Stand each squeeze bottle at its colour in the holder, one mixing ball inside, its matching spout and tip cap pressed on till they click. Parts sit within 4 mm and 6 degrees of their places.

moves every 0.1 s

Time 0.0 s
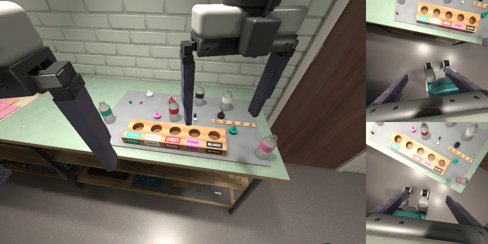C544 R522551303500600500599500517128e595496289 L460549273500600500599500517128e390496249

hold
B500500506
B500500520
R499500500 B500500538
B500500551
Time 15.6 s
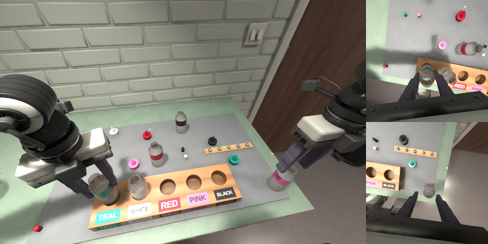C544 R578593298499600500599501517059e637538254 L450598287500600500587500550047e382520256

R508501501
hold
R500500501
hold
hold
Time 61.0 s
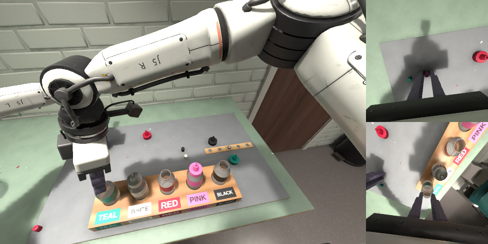C544 R450592287477597487550500413025e538511302 L422622336500600500599500517022e391536270

hold
hold
hold
hold
hold
R503492499
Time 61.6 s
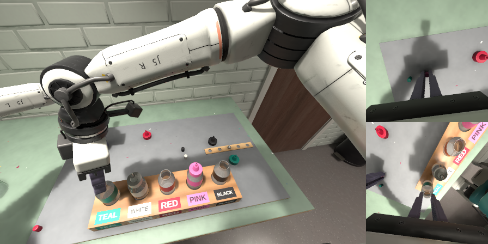C544 R450592287477597487550500413025e538511302 L422622336500600500599500517013e391536270

R508483497
R522478494501500499500
R537478490501500498500 L500498500
R547483489501500497500 L501491499
R552489490501500497500 L503481497
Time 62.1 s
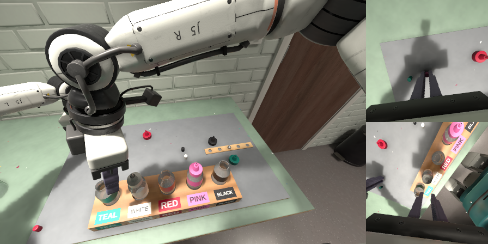C544 R465582283479597489550500413025e552503301 L422620336500600500599500517013e390535270

R554494493501500497500e545487496 L508470488
R556497496501500496500 L514462479
R556499500501500496500 L520462471
R556501504501500496500 L525467466
R555503510502500496500e548504490 L530472464e496482490
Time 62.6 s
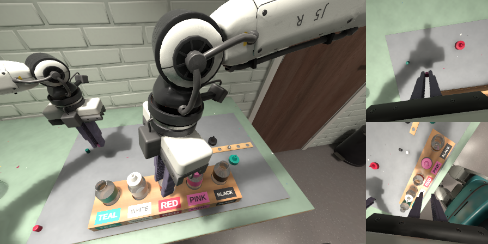C544 R495580281484598492550501413025e578500298 L431602324500600501599500517013e386526263

R554504515502500496500e547507488 L533475464
R552503520501500495500e545511488 L537478466
R549503526501500495500e542514487 L540480468
R546504531502500496500e537515486 L542482470
R544504536502500496500e532515486 L545482473
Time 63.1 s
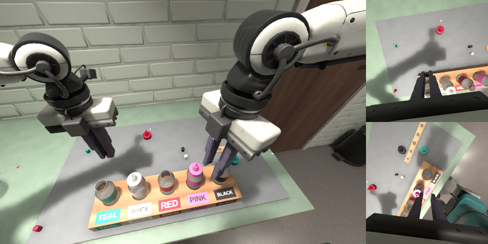C544 R522582293490599495550500413025e603506291 L451590305500600501599500517013e389517263

R540506540502500496500 L547482478
R536508543502500496500 L549482482
R532512545502500496500 L550483486
R529517545502500496500 L551484490
R525523544502500496500e500510505 L552486494e543484518
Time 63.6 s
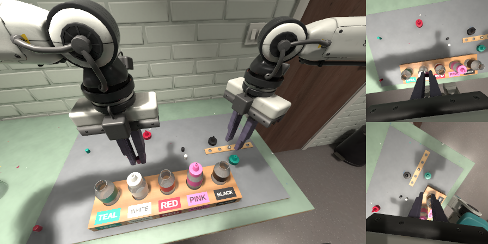C544 R541587316496600498550500413025e613515288 L478580296499600500599501517013e407509274

R521529543502500497500e496510508 L553488497e546485516
R517537538e495513510 L553492501e548491515
R513542532502500498500 L552498504e548497513
R508543522 L545507505
R504539513 L534515506
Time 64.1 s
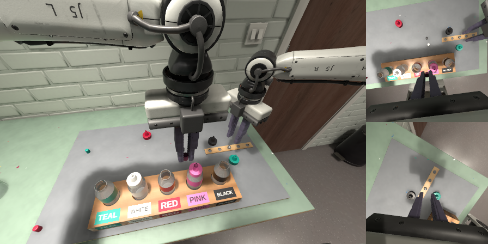C544 R549605333500600499550499413025e610522293 L504577296499600499599501517013e433505282

R502529507 L519516504
R500518503 L508513502
R499508500 L502508501
hold
hold
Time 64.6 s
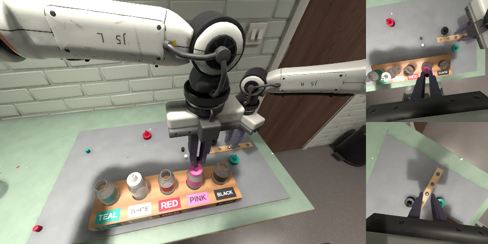C544 R550616336500600500550500413025e609526295 L512583297500600500599500517013e438508284

R501500500
hold
hold
hold
R500507501 L499502500
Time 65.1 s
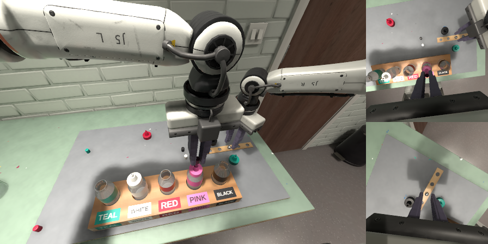C544 R550616336500600500550500413025e609526295 L511583297500600500599500517013e438508284

R500513501 L499504500
R500514500 L500506500
R499511500 L501507500
R500507500 L500508500
L500507500
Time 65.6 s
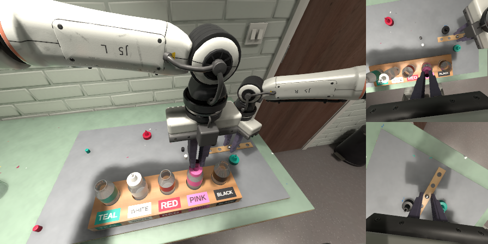C544 R550622336500600500550500413025e608529296 L511587297500600500599500517013e438509284

L500504499
hold
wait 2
R500500500500500500475 L500502500500500500510
L500502500500500500507
hold
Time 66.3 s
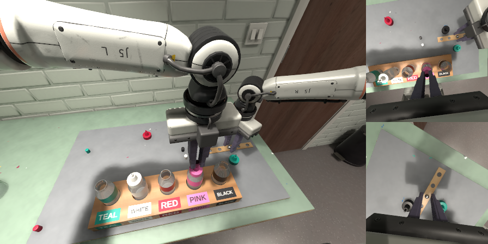C544 R550622336500600500550500413024e608529296 L512587297500600500599500517013e438509285

hold
hold
hold
L500496500
L500489500
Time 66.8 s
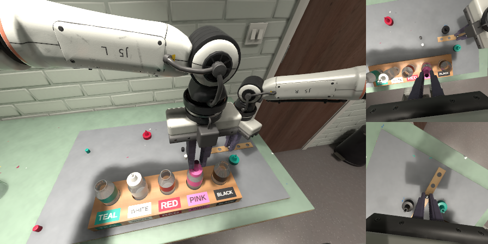C544 R550622336500600500550500413012e608529296 L511586297500600500599500517020e438509284

L500487500
hold
hold
hold
L499500500500500500481
hold
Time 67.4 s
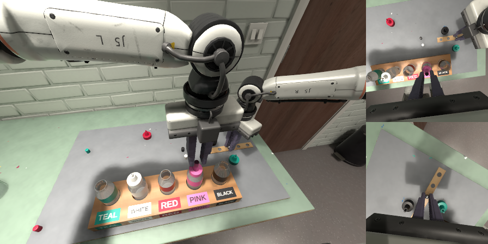C544 R550622336500600500550500413012e608529296 L511584297500600500599500517020e438508284

L500500501
hold
L500500500
hold
hold
hold
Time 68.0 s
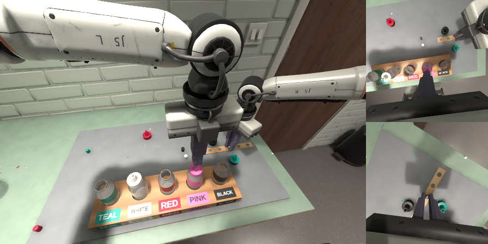C544 R550622336500600500550500413012e608529296 L511584297500600500599500517000e438508284

L500501500
L500503500
L500504500
hold
R500500500
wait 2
L499510499
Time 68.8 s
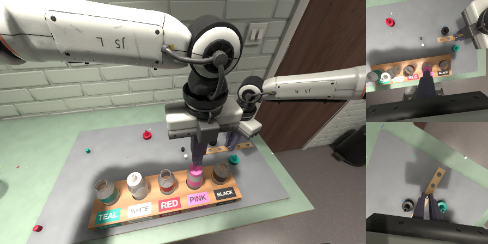C544 R550622336500600500550500413012e608529296 L511584297501600500599499517000e438508284

L498517499
L497520498
hold
L498511499
L499503500
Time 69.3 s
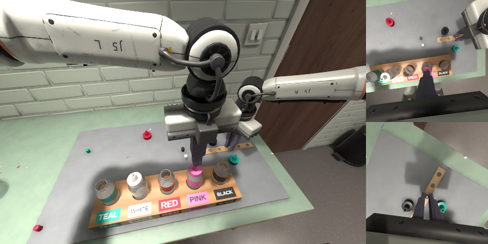C544 R550622336500600500550500413012e608529296 L511585297501600501599499517000e437509284

L500502500
hold
L500502499
hold
R500498500 L499501500500500501526
R500491499 L496496499
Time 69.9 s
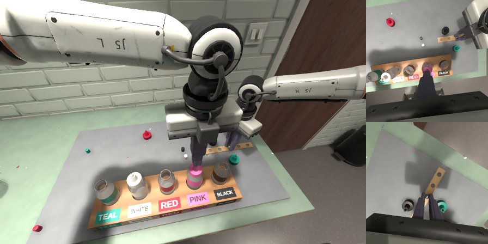C544 R550622336500600500550500413012e608528296 L511584297500600500599500517000e438509284

R499482498 L491490499e492491495
R498468491e504484493 L476489498
R496457483 L462492496
R493456475 L453498498
R491460468 L450505501
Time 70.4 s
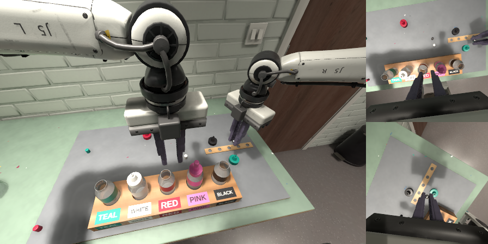C544 R548601327500600501549501413012e612521291 L493581297500600501599500517026e423506280

R487465463 L450511505
R483469460 L452513510e460511486
R478473459 L456516515e467512487
R473477460e485478503 L461518520e475514490
R469482464 L467519527e483515495
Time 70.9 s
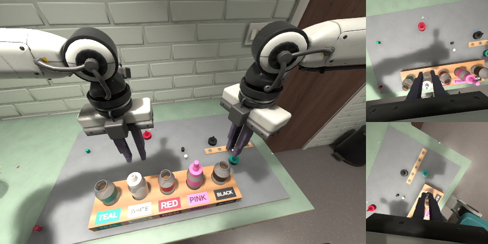C544 R536586306500600501550501413012e610511288 L469589305500600500599500517026e402513273

R465484469 L472519532e491514499
R460487474 L479520538e499515505
R455489478 L484520543e506515510
R450492484 L491520546e515514515
R447497490 L496519548
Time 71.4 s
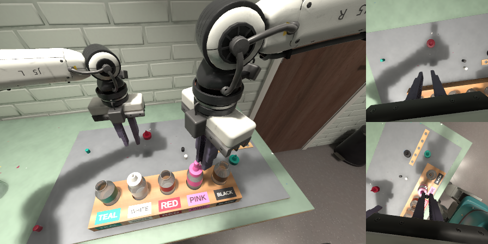C544 R512580294501600500549500413012e589500295 L460600327500600499599500517026e403522277

R448506495 L502518548
R450514500 L506517548
R461522502e459506509 L508515543
R474528503 L509513536
R487525503 L508509524
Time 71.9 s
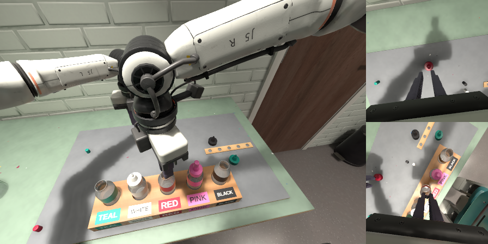C544 R491590293501600500550499413012e563501301 L462609349500600499599501517026e420531287

R496517502 L506506514
R500508500 L503503507
R500502500
hold
hold
hold
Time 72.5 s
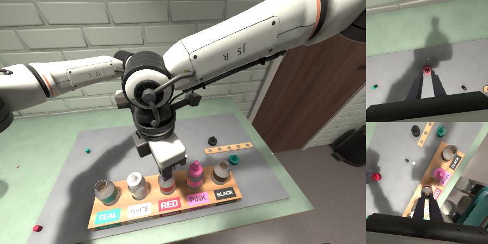C544 R491593294500600500550500413012e562503302 L463610352500600500599500517026e424533288

R500500500500499500513 L501505500
L502511501
R500500500500500500500 L502518501
L501520500
L500516500
